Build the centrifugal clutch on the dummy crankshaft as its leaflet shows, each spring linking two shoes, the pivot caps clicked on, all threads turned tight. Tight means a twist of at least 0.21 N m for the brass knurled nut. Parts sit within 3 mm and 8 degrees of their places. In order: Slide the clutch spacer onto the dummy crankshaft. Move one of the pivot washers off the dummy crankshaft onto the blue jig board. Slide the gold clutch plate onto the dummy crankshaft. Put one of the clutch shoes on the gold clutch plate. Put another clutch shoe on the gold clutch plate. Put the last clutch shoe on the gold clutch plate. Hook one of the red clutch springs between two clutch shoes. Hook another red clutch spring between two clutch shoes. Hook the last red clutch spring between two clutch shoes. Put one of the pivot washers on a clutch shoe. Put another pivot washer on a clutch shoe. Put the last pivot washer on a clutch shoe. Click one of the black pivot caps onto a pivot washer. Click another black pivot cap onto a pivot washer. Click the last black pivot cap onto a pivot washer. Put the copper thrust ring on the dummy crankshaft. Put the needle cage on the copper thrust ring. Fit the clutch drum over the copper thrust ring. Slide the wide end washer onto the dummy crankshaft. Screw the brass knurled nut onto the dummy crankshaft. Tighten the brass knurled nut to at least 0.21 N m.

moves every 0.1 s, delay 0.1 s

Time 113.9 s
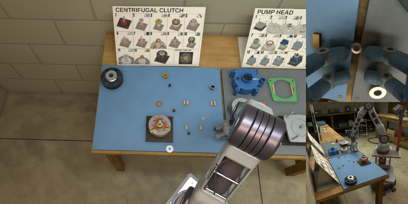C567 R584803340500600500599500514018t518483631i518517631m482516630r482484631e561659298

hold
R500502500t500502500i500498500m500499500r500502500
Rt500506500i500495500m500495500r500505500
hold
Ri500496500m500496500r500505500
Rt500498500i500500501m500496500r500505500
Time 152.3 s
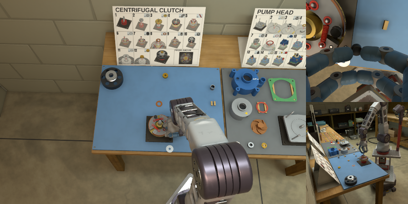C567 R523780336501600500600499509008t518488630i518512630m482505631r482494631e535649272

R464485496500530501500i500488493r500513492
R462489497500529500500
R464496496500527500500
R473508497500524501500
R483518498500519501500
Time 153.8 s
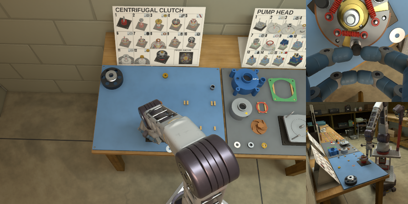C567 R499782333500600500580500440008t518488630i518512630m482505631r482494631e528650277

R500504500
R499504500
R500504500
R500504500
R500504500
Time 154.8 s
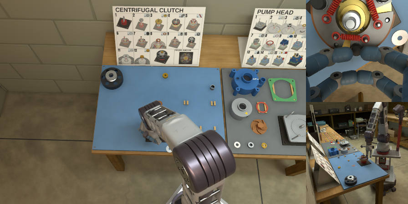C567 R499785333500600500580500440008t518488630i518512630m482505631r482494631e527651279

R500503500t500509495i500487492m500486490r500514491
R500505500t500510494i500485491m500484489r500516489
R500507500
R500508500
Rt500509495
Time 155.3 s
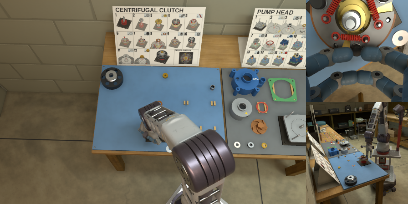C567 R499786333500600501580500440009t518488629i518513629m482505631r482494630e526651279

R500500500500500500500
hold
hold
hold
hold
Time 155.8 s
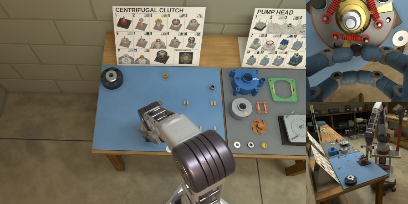C567 R499786333500600501580500440009t518488630i518512630m482505631r482494630e527651279

hold
R501501500499500500500t500508495i500487492m500487491r500513491
Rt500504498i500494497m500494497r500506497
Rt500499500i500500501m500499500r500501500
Ri500501500m500501500r500499500
Rt500499500
Rt500499500i500502500m500500499r500500499
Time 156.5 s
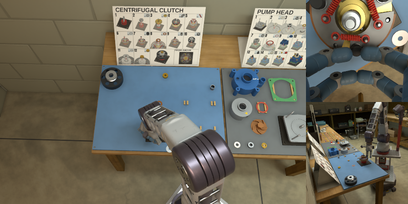C567 R499786333500600500580500440011t518487630i518513630m482507631r482493631e527651279

Rt500497500i500503500m500502499r500498499
Rt500495500i500505500m500504499r500496499
Rt500495500i500504500m500503500r500497500
Rt500499500i500501500m500505500r500495500
Rt500502500m500506500r500495500
Rt500503501i500498501r500496500
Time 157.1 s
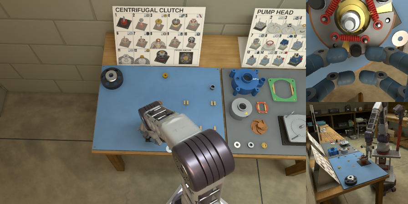C567 R499786333500600500580500440019t518482630i518517630m482511631r482488630e526651279

hold
hold
R500492500t500497500i500502500m500503500r500497500
R500483501t500494500i500506500m500507500r500493500
R501472505t500491500i500509500m500509500r500490500
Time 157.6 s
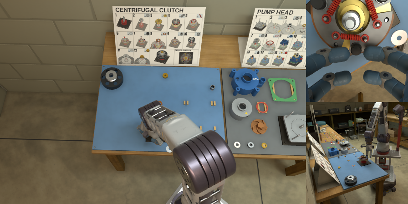C567 R499782334500600500580500440021t518481630i518518631m482518630r482482630e528650277

R502466510500499501500t500493500i500508500m500508500
R503469522500498501500
R505479535499498500500t500498500
R506492546499498499500
R507503551500498499500
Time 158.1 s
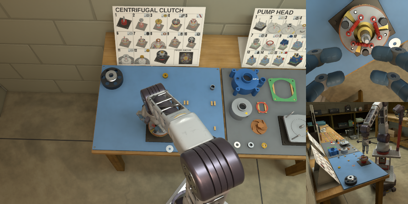C567 R501769348500600499582500442036t518474630i518526631m482526631r482474630e529651278

R508514551501498500500
R508522548501498500500
R506533540500498500500
R504542530500498500500
R502544517501498500500
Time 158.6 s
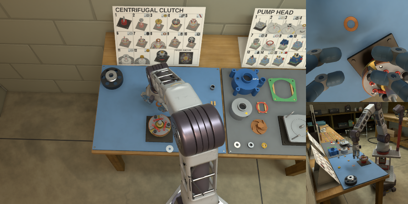C567 R505783371500600499584500446036t518474630i518526631m482526631r482474630e525660303

R501542507501498500500
R500532502
R500522500
R500510499
hold
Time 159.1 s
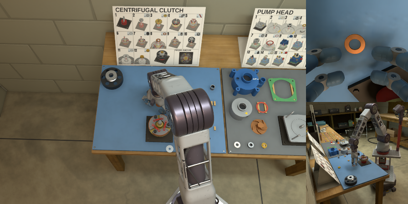C567 R505798373500600499585500447036t518474630i518526631m482526631r482474630e523665313

R500500500
hold
R499501500
R499507500
R499513500
R500513500
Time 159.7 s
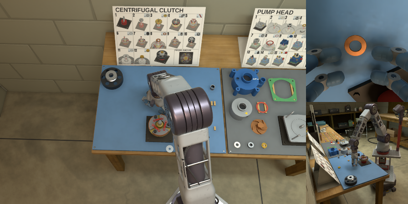C567 R505800373500600499585500447036t518474630i518526631m482526631r482474630e522666314

R500508500
R500505500
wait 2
Rt500503500i500499500m500499500r500501500
Rt500506500i500495500m500495500r500505500
Ri500492500m500492500
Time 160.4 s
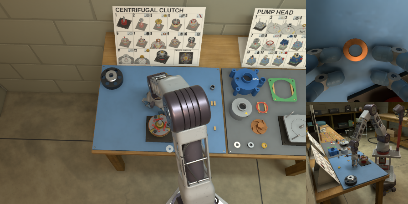C567 R505803373500600500585500447034t518476630i518526630m482526630r482475630e521668316

Ri500496501m500496501r500504501
Ri500496501m500496501r500504501
Rt500497500i500501500m500496500r500505500
Rt500498500i500498500m500499500r500501500
Rt500501499i500496498m500497498r500503498
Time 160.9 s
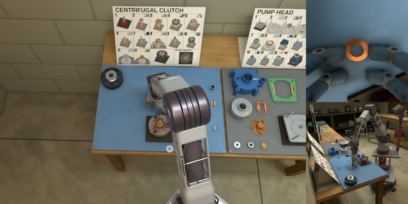C567 R505803373500600500585500447028t518478630i518521630m482518630r482482630e521668316

Rt500504499i500493498m500495498r500504498
hold
Rt500505499i500493498m500496499r500504499
Ri500492498m500497499r500503499
Rt500506498i500491497m500497499r500503499
R500500500
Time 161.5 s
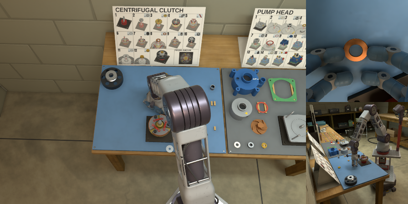C567 R505803373500600500585500447026t518478630i518520630m482511628r482488628e521668316

R500494500
R500485499
R500472499
R500462497
R500456490
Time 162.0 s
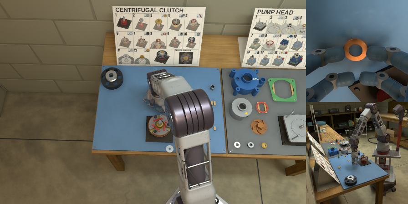C567 R505792372500600500585500447025t518478631i518520631m482510628r482489628e523663309

R500455483
R500459473
R500466464
R500474457
R500481454
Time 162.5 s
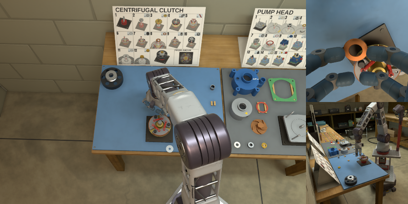C567 R505772356500600500585500447025t518478631i518519631m482510628r482489628e529652285

R501489458
R500496466
R500505480
R500511491
R500509497
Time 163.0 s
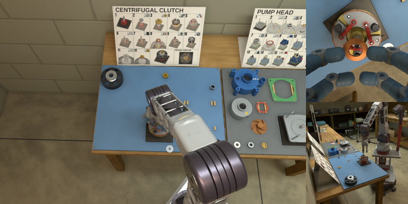C567 R505772341500600500585500447025t518478631i518519631m482510628r482489628e531650274

hold
hold
hold
R500503501
R500506501
R500509500
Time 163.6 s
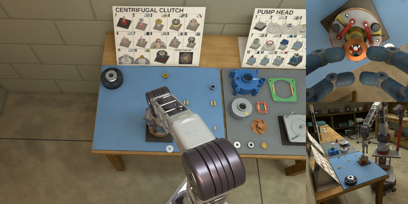C567 R505774341500600499585500447025t518478631i518519631m482510628r482489628e531650275

R500511500
R500513500
R500513500
R500513500
R500512500
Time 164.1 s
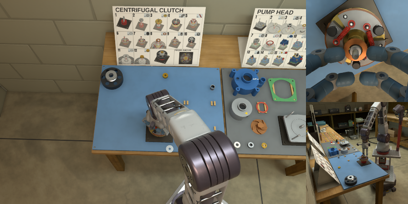C567 R505780341500600499585500447025t518478631i518519631m482510628r482489628e529651280

R500511499
R500508500t500505497i500493497
R500504500t500502499i500498499
Rt500499500i500501500
Rm500501500r500499500
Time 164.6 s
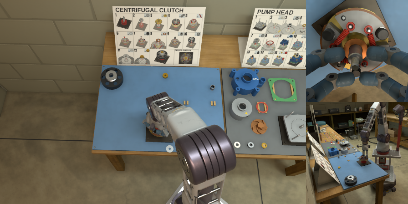C567 R505784341500600499585500447026t518478631i518520631m482510628r482489628e528652282

Rt500498500i500501500m500502500r500498500
Rt500497500i500504500m500508501r500492501
Rt500497500i500506500m500512502r500489502
Rt500499500i500504500m500510502r500491502
Ri500501500r500494502
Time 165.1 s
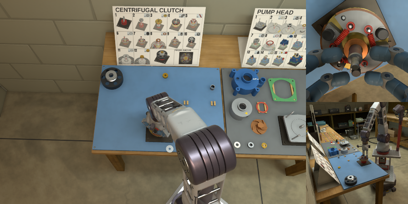C567 R505784341500600499585500447034t518475631i518525631m482521629r482479629e528652282

Rt500501500i500499500m500503501
hold
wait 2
R500492500
R500483501t500503500i500498500m500499500r500502500
R503472502t500503499i500498499m500498499r500502499
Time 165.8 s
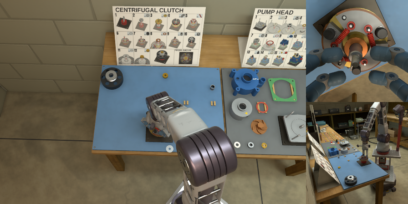C567 R505780341500600500585500447031t518476631i518524631m482523630r482477630e529651280

R507466505t500504498i500494498m500495498r500505498
R514469511t500499500i500499500m500500501r500501500
R522481518t500501500i500497500m500498500r500503500
R531495525t500499501i500501501m500501501r500499501
R537507530i500501501
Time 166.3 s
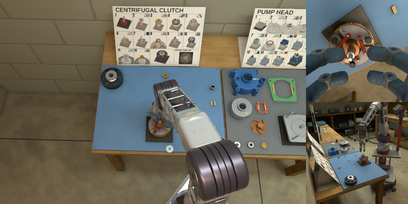C567 R514768349499600500585500447025t518479630i518520630m482521630r482480630e533650276

R540514532
R541515532
R541515532
R540516532
R540516532
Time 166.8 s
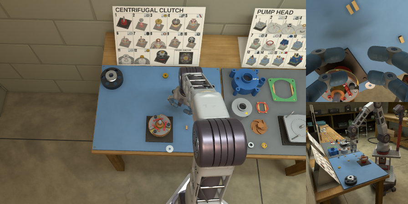C567 R536776366499600499585500447027t518478630i518521631m482521630r482479630e538654293

R540516532
R540516532
R539516532
R539516532
R539517531
